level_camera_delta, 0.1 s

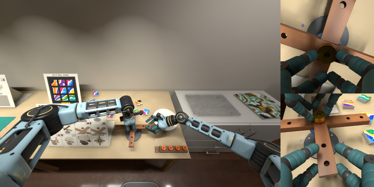R 57 585 314, -81 57 12, 15 0 99, 22, tips 19 -19 131, 19 19 131, -19 20 131, -19 -20 131. L -68 577 304, 0 100 0, 32 0 -95, 24, tips 19 19 131, 19 -21 130, -19 -6 127, -19 7 127. Base. Head 0 43. Camera 698, 0 68 73, 100 0 0

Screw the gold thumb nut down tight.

R500500501500500500501t500500500i500500500m500463479r500537479 L500502513500573500485t500490497i500517494m500503499r500497499 B500500500
